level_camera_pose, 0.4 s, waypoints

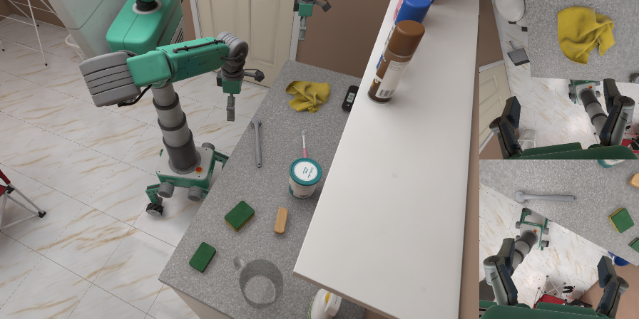R -41 741 730, 0 100 1, -16 1 -99, 116. L 237 770 1181, 0 100 1, -16 1 -99, 116. Base. Camera 1029, -3 82 57, 100 3 0
R490685432500600501484501401116 L559693545500600501484501401116 B500500500

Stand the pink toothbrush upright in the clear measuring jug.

R490685434500600500484500401116 L560693546500600500484500401116 B500502500
